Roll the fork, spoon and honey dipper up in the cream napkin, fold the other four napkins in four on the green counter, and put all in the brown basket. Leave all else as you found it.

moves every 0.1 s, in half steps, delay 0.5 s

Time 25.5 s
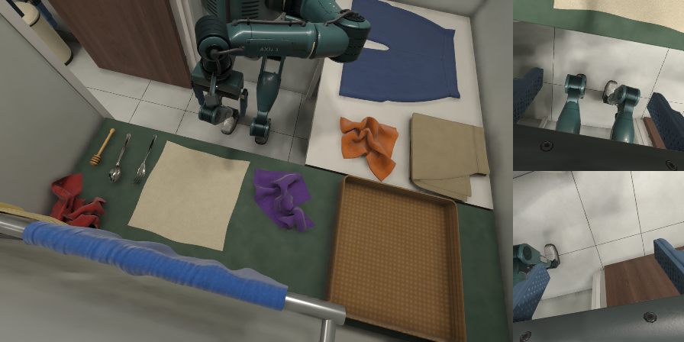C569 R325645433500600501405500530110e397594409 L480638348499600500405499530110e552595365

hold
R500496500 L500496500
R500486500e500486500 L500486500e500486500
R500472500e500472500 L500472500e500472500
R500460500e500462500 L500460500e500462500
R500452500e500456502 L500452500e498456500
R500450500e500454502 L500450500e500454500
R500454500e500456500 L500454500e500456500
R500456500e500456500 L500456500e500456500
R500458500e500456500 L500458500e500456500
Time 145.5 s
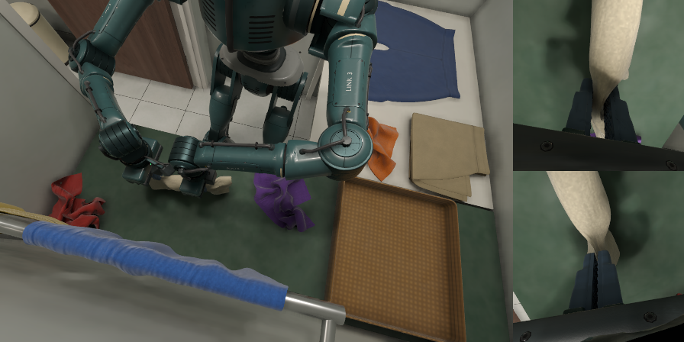C569 R434665307500600500479500402002e396624370 L466666300500600499522501598013e539592293

R506512518 L508512520
R506512518 L506512518
R504510516 L504510516
R502506510 L504508510
R502506508 L502506508
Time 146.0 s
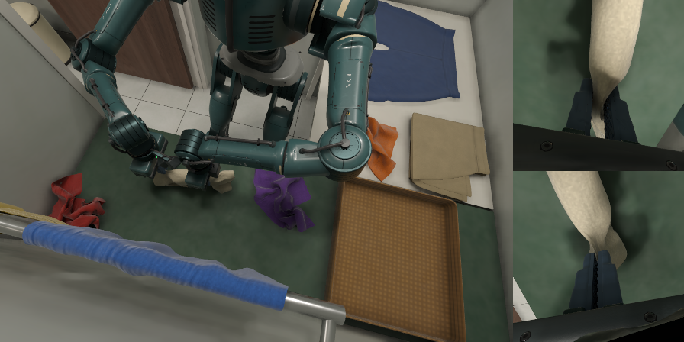C569 R435668313500600500479500402002e394626374 L468669305500600500521500598013e540594293

hold
L500500502
hold
hold
R502504504502500498500 L502502504504500500500
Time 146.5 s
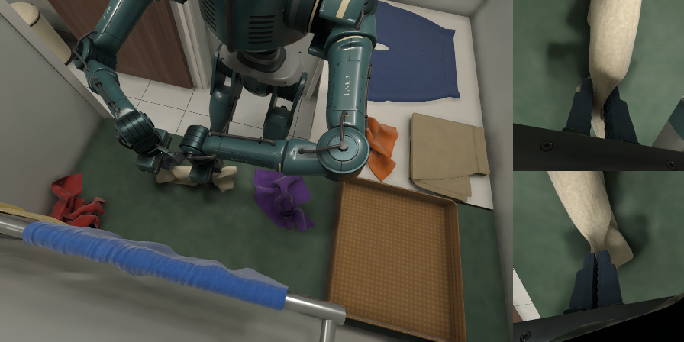C569 R436670317500600500479500402002e394628377 L469671309500600500521501598013e540596293

R502508508506500498500 L502506508506500498500
R500514510510500498500 L504510510510500498500
R502516512514500498500 L504514512512500498500
R502518512514500498500 L504514510514500496500
R500518510514500498500 L502514510514500496500
R500518510516500496500e504498492 L502514508516500498500
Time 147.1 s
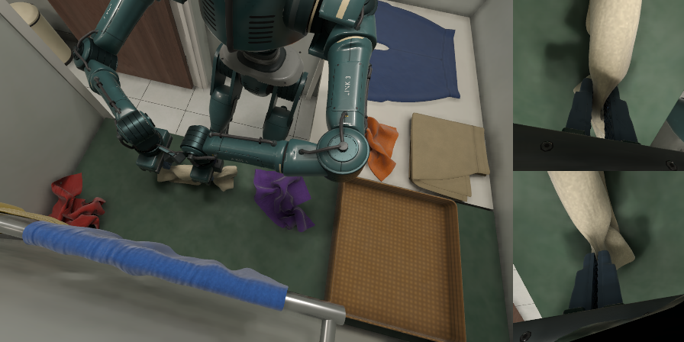C569 R437671318501600502479502402002e394628377 L470672310500600502521498598013e540597293

R500516508516500496500e504490486 L502514508518500498500
R500514504520500496500e506484478 L502514506520500496500
R500514506524500494500e508480472 L502514504524500494500
R498512504524500494500e508478472 L502512504524500494500
R498510502520500496500e508478472 L500508502520502494500
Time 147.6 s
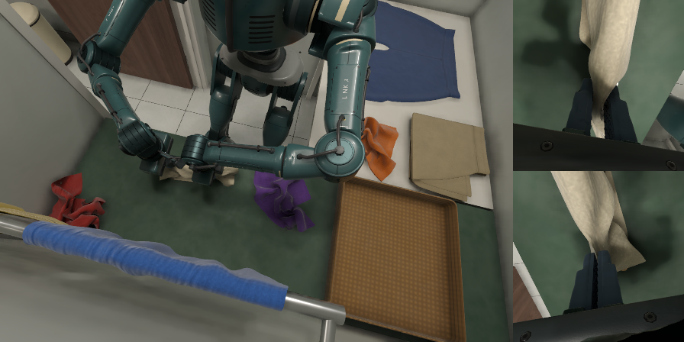C569 R437676321504599516479516404002e396629375 L470676313503599515521485597013e540601294

R500508502516500498500e508484478 L502506502516502496500
R500506502510500498500e506488484 L500504500512500498500
R500502500506500498500 L500502500
hold
hold
